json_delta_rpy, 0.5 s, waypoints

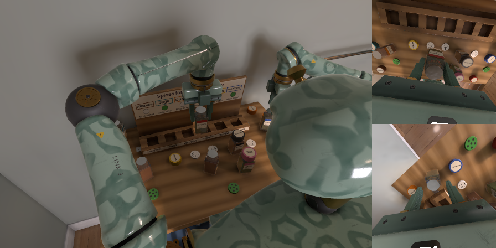R 540 -290 122, -1 -1 -100, -90 43 0, 58. L 495 40 197, -2 0 -100, -11 -99 0, 43. Base. Camera 60 209 609, 70 -19 -69, -28 -96 -2

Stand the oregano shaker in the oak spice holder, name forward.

{"right": {"position": {"x": 0.0, "y": -0.2, "z": -0.1}, "rotation": {"roll": 0.1, "pitch": 0.0, "yaw": 0.0}}, "left": {"position": {"x": 83.3, "y": -51.2, "z": -54.1}, "rotation": {"roll": -0.2, "pitch": -0.6, "yaw": 5.2}, "grip": 0.32}, "base": {"forward": 0.1, "left": 0.0, "turn_left": 0.0}}
